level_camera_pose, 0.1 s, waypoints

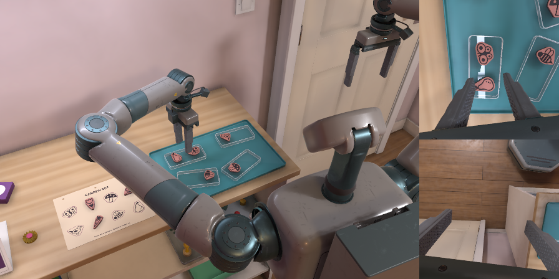R 499 756 1103, 0 100 0, -93 0 -36, 128. L -93 989 1038, 0 100 -1, 58 -1 -81, 50. Base. Camera 1073, 0 68 73, 100 0 0
R625689526500600500407500464128 L477747510500600499558499419050 B500500500

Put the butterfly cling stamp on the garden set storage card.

L484751515500600500560500420050
